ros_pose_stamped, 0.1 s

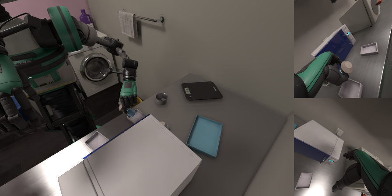R 472 49 337, 0 0 -100, 100 0 0, 96, tips 15 -12 123, 21 106 124, 4 106 125, -13 107 122, -28 104 102. L 387 304 103, 25 -18 -95, -80 51 -31, 14, tips 15 -26 124, 16 -67 126, 7 -45 62, -10 -43 56, -22 -42 51. Camera 818 186 568, -65 35 -68, 52 85 -6
right_pose: {position: {x: 0.4717, y: 0.0485, z: 0.3369}, orientation: {x: 0.707, y: 0.707, z: -0.002, w: 0.001}}
right_gripper: {position: 0.0960}
right_thumb: {thumb_x: 0.0149, thumb_y: -0.0120, thumb_z: 0.1231}
right_index: {index_x: 0.0211, index_y: 0.1056, index_z: 0.1242}
right_middle: {middle_x: 0.0039, middle_y: 0.1063, middle_z: 0.1253}
right_ring: {ring_x: -0.0126, ring_y: 0.1067, ring_z: 0.1216}
right_little: {little_x: -0.0281, little_y: 0.1044, little_z: 0.1022}
left_pose: {position: {x: 0.3865, y: 0.3040, z: 0.1029}, orientation: {x: -0.475, y: 0.866, z: -0.140, w: 0.066}}
left_gripper: {position: 0.0142}
left_thumb: {thumb_x: 0.0151, thumb_y: -0.0264, thumb_z: 0.1244}
left_index: {index_x: 0.0159, index_y: -0.0665, index_z: 0.1255}
left_middle: {middle_x: 0.0067, middle_y: -0.0447, middle_z: 0.0625}
left_ring: {ring_x: -0.0100, ring_y: -0.0432, ring_z: 0.0560}
left_little: {little_x: -0.0219, little_y: -0.0420, little_z: 0.0507}

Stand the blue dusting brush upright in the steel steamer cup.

right_pose: {position: {x: 0.4716, y: 0.0485, z: 0.3370}, orientation: {x: 0.707, y: 0.707, z: -0.002, w: 0.002}}
left_pose: {position: {x: 0.3828, y: 0.3388, z: 0.1046}, orientation: {x: -0.523, y: 0.834, z: -0.174, w: 0.021}}
left_gripper: {position: 0.0000}
left_thumb: {thumb_x: 0.0165, thumb_y: -0.0424, thumb_z: 0.1194}
left_index: {index_x: 0.0174, index_y: -0.0505, index_z: 0.1200}
left_middle: {middle_x: 0.0067, middle_y: -0.0439, middle_z: 0.0631}
left_ring: {ring_x: -0.0103, ring_y: -0.0427, ring_z: 0.0558}
left_little: {little_x: -0.0215, little_y: -0.0418, little_z: 0.0509}
